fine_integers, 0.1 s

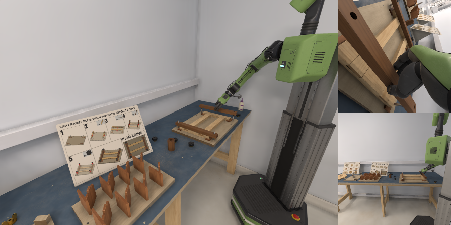R 338 -367 98, 36 -39 -85, 72 69 0, 27, tips 15 26 124, 23 68 125, 6 68 125, -10 43 56. Base. Camera 885 805 567, -10 -92 -37, -99 12 -3
33799,-36722,9767,10286,24022,-2981,2657,1467,2642,12387,2323,6792,12527,583,6806,12510,-995,4266,5592,0,0,0

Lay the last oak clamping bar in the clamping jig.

33801,-36747,9652,10286,24001,-2960,1196,1708,4856,11689,2184,5644,12212,544,5866,12101,-992,4231,5644,0,0,1
